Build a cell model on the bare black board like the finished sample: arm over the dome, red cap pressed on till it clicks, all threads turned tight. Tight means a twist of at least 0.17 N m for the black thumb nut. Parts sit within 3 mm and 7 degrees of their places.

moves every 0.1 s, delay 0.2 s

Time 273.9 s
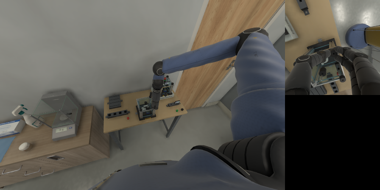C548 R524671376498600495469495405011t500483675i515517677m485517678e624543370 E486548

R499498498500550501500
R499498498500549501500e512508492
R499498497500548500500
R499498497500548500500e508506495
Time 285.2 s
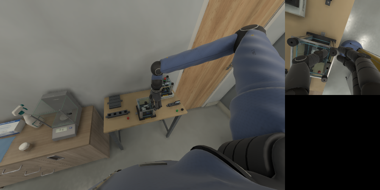C548 R523670376503600497561496421028t500474676i515524678m485525678e617538373 E486548

R499498498500448500500
R499498497500450500500
R499499497500450499500e498494501
R499499497500450499500
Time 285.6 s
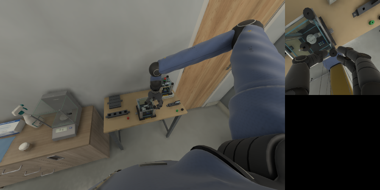C548 R523670376505600501599495485028t500474676i515524678m485525678e614535375 E486548

R499498498500451500500e502494498
R500498498500452500500
R500498498500452500500
R500499497500452500500e507497496
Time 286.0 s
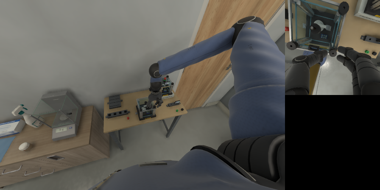C548 R523670375505600505584494554028t500474676i515524678m485525678e613532375 E486548

R501499498500452500500
R500499498500460500500
R500499499500477500500
R499498499
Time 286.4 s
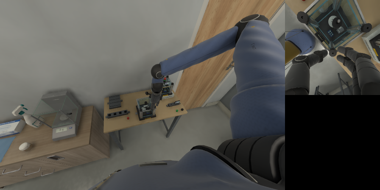C548 R524670375501600507532493594028t500474676i515524678m485525678e615531373 E486548

hold
hold
R499500498t500505501i500493500m500494500
R499501497t500511501i500490500
R500501497501501500500i500495500m500494500
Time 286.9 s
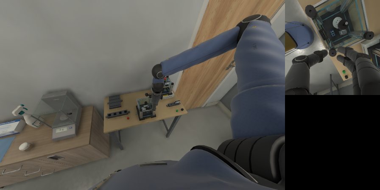C548 R524670375501600507526493596028t500474676i515524678m485524678e616531373 E486548

R499500498501502500500t500502500i500495500m500494500
R499499499500503500500t500506498i500496499m500496499
R499499499500506500500t500515494i500489496m500490496
R499499499500521500500t500519491i500486494m500488494e497501501
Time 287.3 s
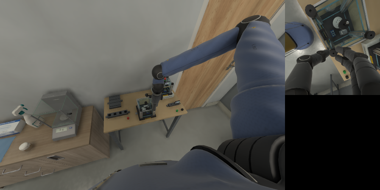C548 R524671375501600508528493596016t500480678i515518679m485518679e616532373 E486548

R498499500500537500500t500513494i500491496m500492496
R498499500500546500500t500513494i500491496
R498498500500548500500t500515494i500489496m500489496e497505502
R498498500500549500500t500520492i500486495m500486495
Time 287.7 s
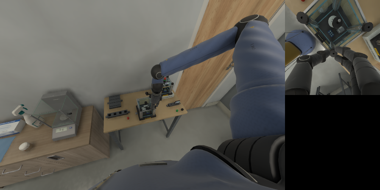C548 R523671375503600506561493579013t500482676i515516678m485518678e614532374 E486548

R498498501500549500500t500521491i500485494m500485494e500505501
R499498501500549500500t500520491
R499498501500550500500
R499498501501551500500e506508498
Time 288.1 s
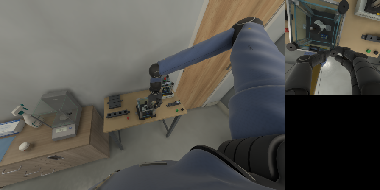C548 R523671375505600502598495519012t500483676i515516678m485518678e613534375 E486548

R500499500500551500500t500518492i500486495m500486495
R500498501500551500500e510506496
R500498501500552500500
R500498500500553500500
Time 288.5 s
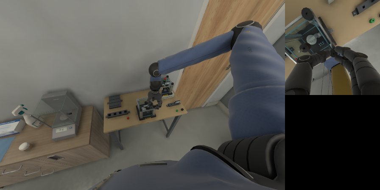C548 R523671376504600498585495447012t500483676i515516678m485518678e615537374 E486548

R500498500500552500500e515511493
R500499500501552500500
R500498499501551500500e516509492
R500498499500551500500
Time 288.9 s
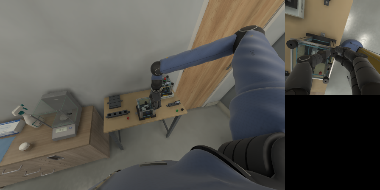C548 R523671376501600495524495403012t500483676i515517678m485518678e620541372 E486548

R500499499500550501500e516507491
R500498499500550501500t500517493m500487495
R500498498501550500500
R499498498501550500500e512508493
